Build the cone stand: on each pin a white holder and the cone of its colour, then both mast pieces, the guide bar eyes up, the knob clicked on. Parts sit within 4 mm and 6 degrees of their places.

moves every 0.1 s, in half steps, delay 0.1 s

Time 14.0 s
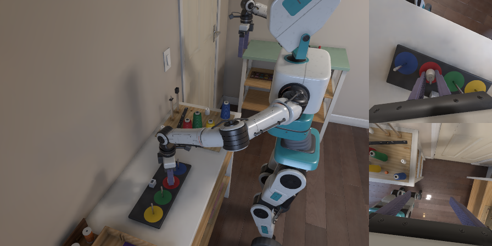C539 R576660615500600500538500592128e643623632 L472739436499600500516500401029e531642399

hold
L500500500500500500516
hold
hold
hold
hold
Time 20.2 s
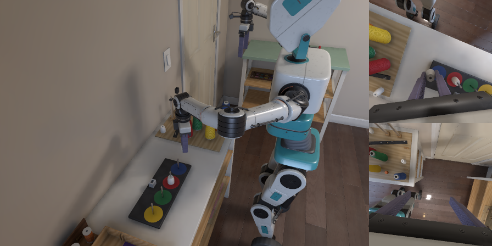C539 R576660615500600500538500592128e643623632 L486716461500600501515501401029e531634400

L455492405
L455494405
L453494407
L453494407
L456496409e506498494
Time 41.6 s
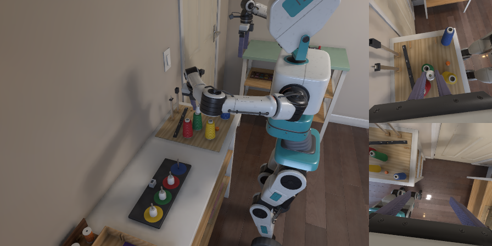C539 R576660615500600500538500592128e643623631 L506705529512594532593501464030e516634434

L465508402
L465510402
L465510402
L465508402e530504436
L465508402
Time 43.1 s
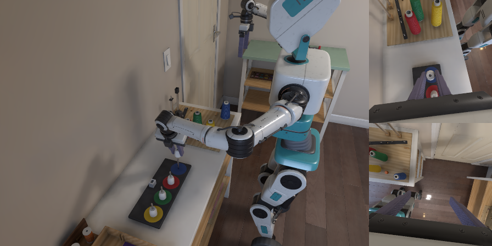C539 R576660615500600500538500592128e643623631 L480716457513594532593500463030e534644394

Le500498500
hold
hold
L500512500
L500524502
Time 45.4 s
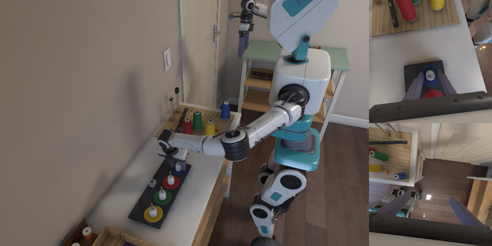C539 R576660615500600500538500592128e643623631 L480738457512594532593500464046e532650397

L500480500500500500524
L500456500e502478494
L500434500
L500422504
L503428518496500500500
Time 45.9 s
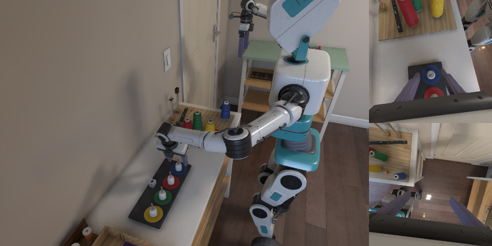C539 R576660615500600500538500592128e643623631 L480725457512594532593500464070e534646395

L507442538494500500500
L510458563490500503500
L514470581488500505500
L514476591488500505500
L514476593486500505500
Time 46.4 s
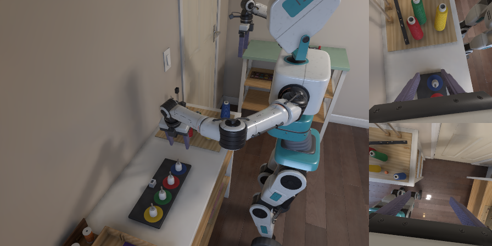C539 R576660615500600500538500592128e643623631 L483713475509597523593500464070e527640404

L516478593486500505500e463470573
L516478593488500505500
L514476593488500505500
L514476591486500505500
L514476593486500507500
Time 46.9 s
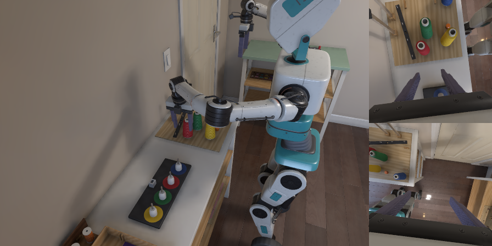C539 R576660615500600500538500592128e643623631 L487707500505599510593499464070e518633427

L516478593488500507500
L514488583490500505500
L511500571490500505500
L507516548
L504526524498500502500e500504528
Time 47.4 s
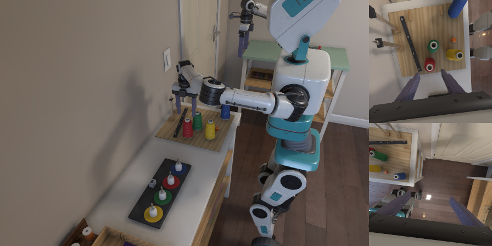C539 R576660615500600500538500592128e643623631 L491705521500600500593500464070e516631450

L500522506
hold
hold
hold
L502518500
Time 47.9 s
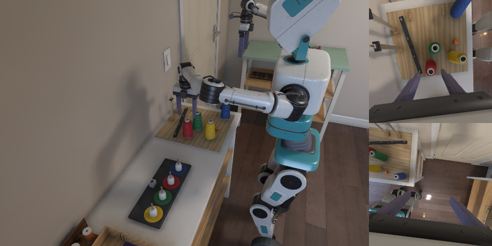C539 R576660615500600500538500592128e643623631 L491708522500600500593500464070e516631451

L502536498
L500554498
L498558500500502500500
L502556500
L500544500500500500500
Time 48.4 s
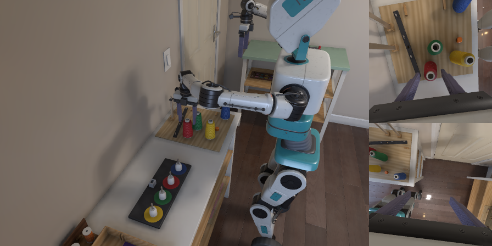C539 R576660615500600500538500592128e643623631 L491721521500600500593500463070e515638452

L500524500
hold
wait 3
L500500500500500500473
hold
hold
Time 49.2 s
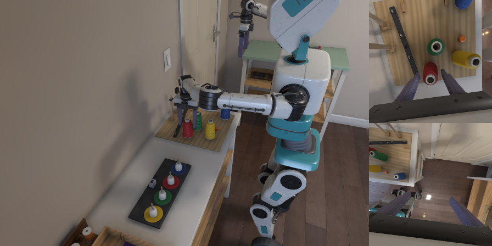C539 R576660615500600500538500592128e643623631 L491724521500600500593500464070e515639452

hold
hold
hold
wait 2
L500482494500500500504
L497462484
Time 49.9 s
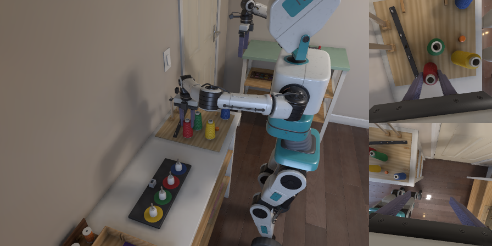C539 R576660615500600500538500592128e643623631 L491724521500600500593500463046e515639452

L489452461
L485452433
L482456415
L480460407e513474421
L479462405
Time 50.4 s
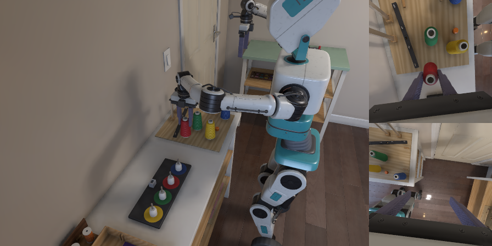C539 R576660615500600500538500592128e643623631 L488713508500600500593500464046e516634439

L479462405
L479462405
L477462405
L477468403
L479472401
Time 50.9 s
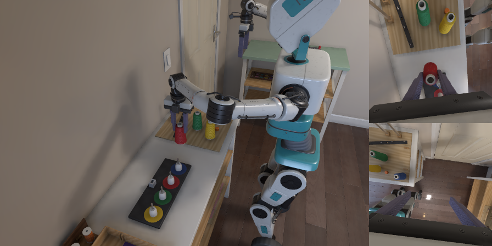C539 R576660615500600500538500592128e643623631 L482702479500600501593500463046e523630414

L479480399
L477486399e530502448
L475490399
L477490401
L479498405
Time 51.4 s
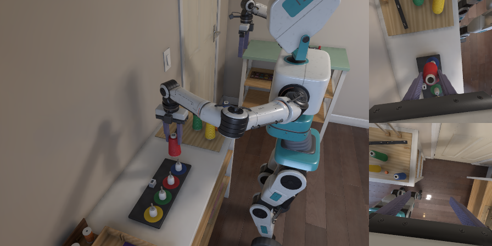C539 R576660615500600500538500592128e643623631 L476697452500600501593500463046e532632400

L480506417
L488520445
L494530474
L497522490
hold
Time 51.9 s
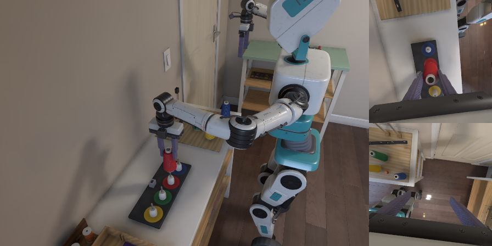C539 R576660615500600500538500592128e643623631 L472702436500600500593500463046e535636395

L500500500
hold
L500502502
L500512502
L500526500
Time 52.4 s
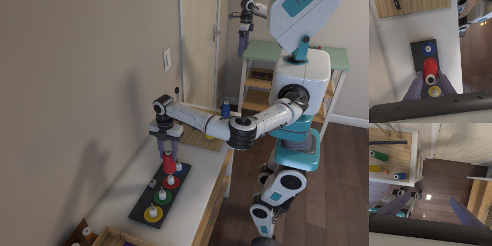C539 R576660615500600500538500592128e643623631 L472703436500600500593500463046e535636395

L500542500
L500552500
L500558500e496508502
L500560500
L500552502
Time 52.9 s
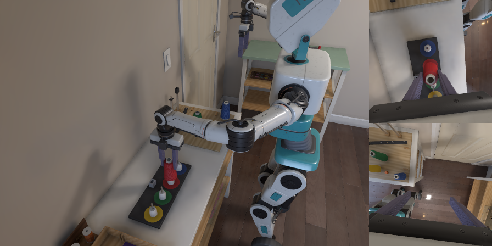C539 R576660615500600500538500592128e643623631 L472717436500600500593500463046e534639395

L500538500
L500518500
hold
hold
L500502500500500500524
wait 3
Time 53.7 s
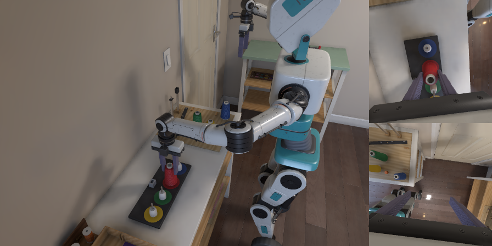C539 R576660615500600500538500592128e643623631 L472722436500600500593500463046e533641396

hold
hold
hold
hold
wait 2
L500476500
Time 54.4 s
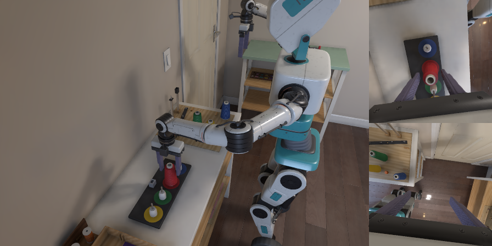C539 R576660615500600500538500592128e643623631 L472723436500600500593500463070e534641396

L500454502
L505444514
L510444529
L518458557
L528476582
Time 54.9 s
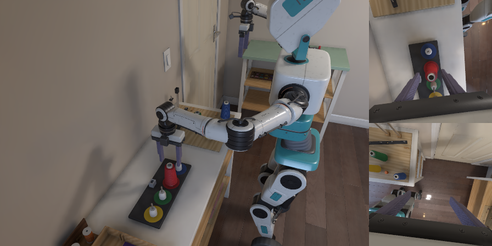C539 R576660615500600500538500592128e643623631 L473710441500600500593500464070e534638395

L531488596e475480538
L533492600
L531492602
L533492602
L533494600
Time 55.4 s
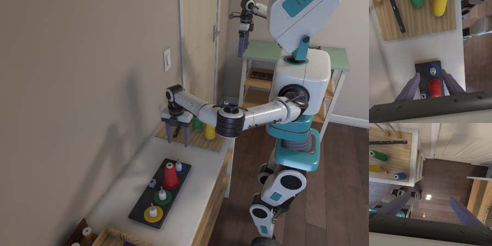C539 R576660615500600500538500592128e643623631 L483707470500600499593500464070e526633409

L533494600
L533492602e475480570
L533492602
L531492602
L533492600
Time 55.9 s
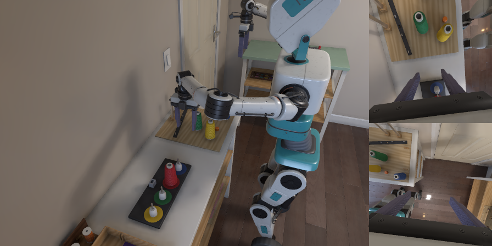C539 R576660615500600500538500592128e643623631 L492705498500600499593500464070e519629428

L531492600
L533492600
L533492602
L531494600
L529500594e510494586
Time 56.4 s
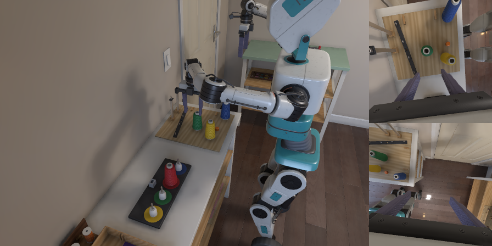C539 R576660615500600500538500592128e643623631 L500703523500600499593499464070e517628448

L528508584e511502579
L518522557e508512552
L508532528
L501522508
hold
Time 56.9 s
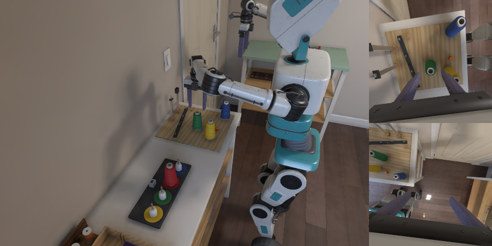C539 R576660615500600500538500592128e643623631 L505708539500600500593500464070e519630466

hold
L502518498
L502538498
L500554498
L498560498
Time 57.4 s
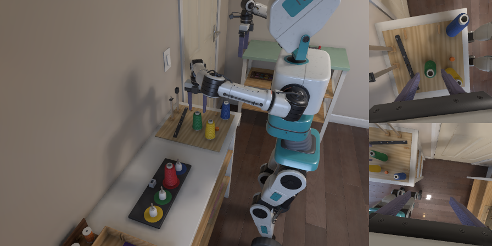C539 R576660615500600500538500592128e643623631 L505715538500600500593500463070e518634466

L500556498
L500544500
L500524500
hold
hold
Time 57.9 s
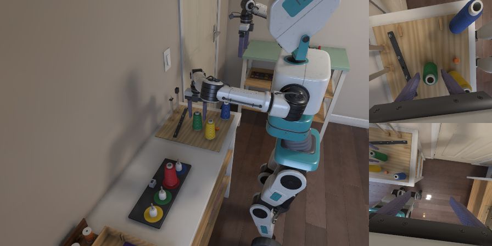C539 R576660615500600500538500592128e643623631 L505725538500600500593500463070e518639466

hold
hold
L500500500500500500473
hold
hold
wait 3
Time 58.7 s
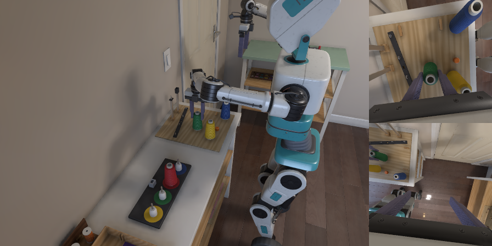C539 R576660615500600500538500592128e643623631 L505725538500600500593500463047e518639466

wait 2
L498480496500500500504
L495462486
L485452459
L477454431
L472458414
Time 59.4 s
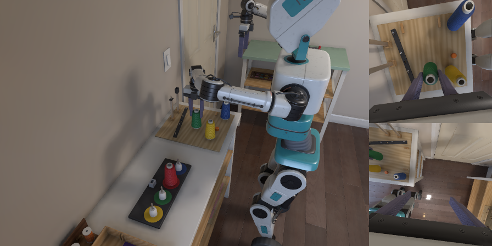C539 R576660615500600500538500592128e643623631 L502715530500600500593500463047e517634457

L469464406
L469466404e504478414
L467466404
L467466404
L467466404
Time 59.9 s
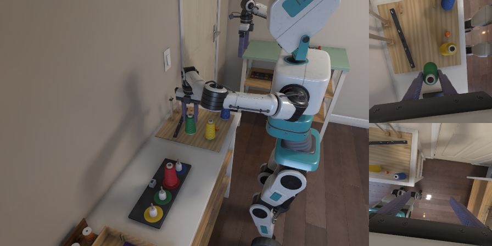C539 R576660615500600500538500592128e643623631 L494707506500600501593500463047e517629437

L467466404
L467466404
L469466404e526492434
L467466404e528490440
L467466404
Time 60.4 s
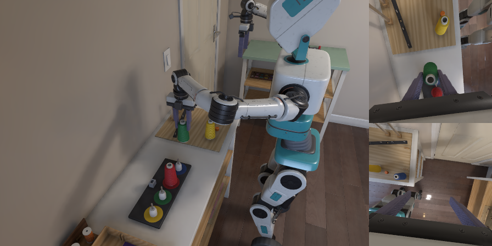C539 R576660615500600500538500592128e643623631 L485697477500600500593500463047e525627413

L467466404
L467466404
L467468404
L467476402
L467486402
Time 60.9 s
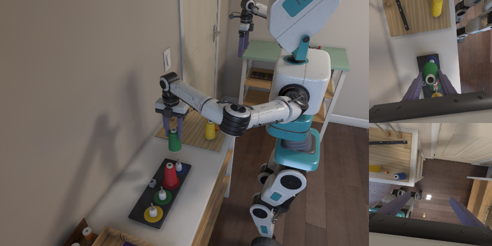C539 R576660615500600500538500592128e643623631 L477689453500600501593500463047e530629403

L467494400
L465498400e517504479
L467504402
L468512408
L475536426
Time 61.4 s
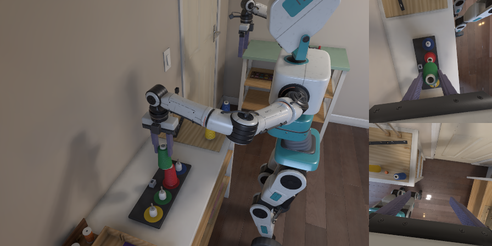C539 R576660615500600500538500592128e643623631 L467689424500600501593500463047e535632395

L482558447
L490562467
L495550484
L498528496
hold
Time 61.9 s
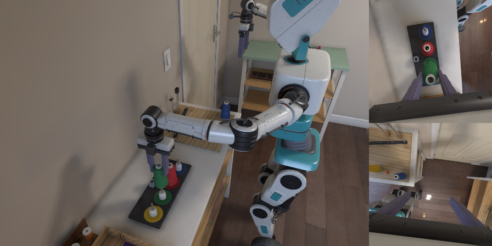C539 R576660615500600500538500592128e643623631 L464702415500600500593500463047e536636394

hold
hold
hold
L500512500
L500528500
L500544500
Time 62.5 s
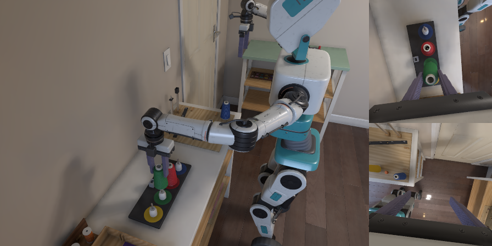C539 R576660615500600500538500592128e643623631 L464705416500600500593500463047e536637393

L500552500
L500558500
L500560500
L500552500e494508504
L500538498
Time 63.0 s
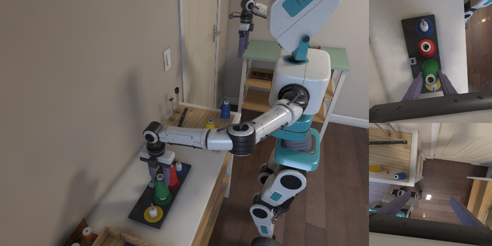C539 R576660615500600500538500592128e643623631 L464720415500600500593500463047e535641394

L500518500
hold
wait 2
L500502500500500500523
hold
hold
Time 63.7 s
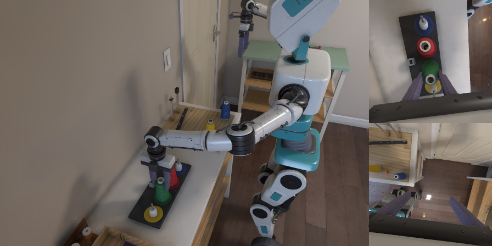C539 R576660615500600500538500592128e643623631 L464723415500600500593500463047e535642394

hold
L500500500
hold
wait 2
L500476500
L502454502
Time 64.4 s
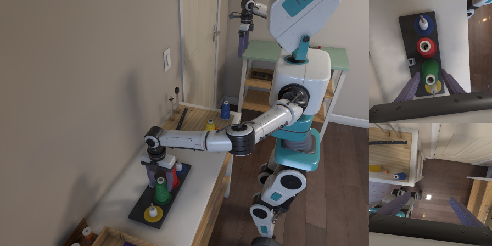C539 R576660615500600500538500592128e643623631 L464722415500600500593500463070e535641394

L507440514
L516442529
L532452554502500498500
L543466577
L550478591502500498500
